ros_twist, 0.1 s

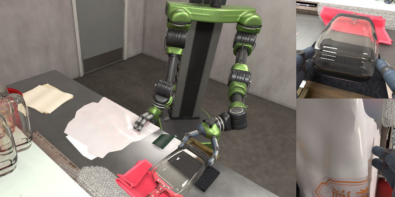R 610 -470 725, 65 -61 -46, 33 -31 89, 87, tips 0 -53 145, 12 52 147, -12 52 147. L 819 -286 806, 69 -63 -35, -67 -74 0, 103, tips 0 60 146, 12 -59 147, -12 -60 147. Camera 1350 -570 1403, -83 13 -55, 11 99 7

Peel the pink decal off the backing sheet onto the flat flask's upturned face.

right_twist: {linear: {x: 0.000, y: 0.000, z: 0.000}, angular: {x: 0.00, y: 0.00, z: 0.00}}
right_gripper: {position: 0.073}
right_thumb: {thumb_x: 0.000, thumb_y: 0.000, thumb_z: 0.000}
right_index: {index_x: 0.000, index_y: 0.000, index_z: 0.000}
right_middle: {middle_x: 0.000, middle_y: 0.000, middle_z: 0.000}
left_twist: {linear: {x: 0.000, y: 0.000, z: 0.000}, angular: {x: 0.00, y: 0.00, z: 0.00}}
left_gripper: {position: 0.088}
left_thumb: {thumb_x: 0.000, thumb_y: 0.000, thumb_z: 0.000}
left_index: {index_x: 0.000, index_y: 0.000, index_z: 0.000}
left_middle: {middle_x: 0.000, middle_y: 0.000, middle_z: 0.000}
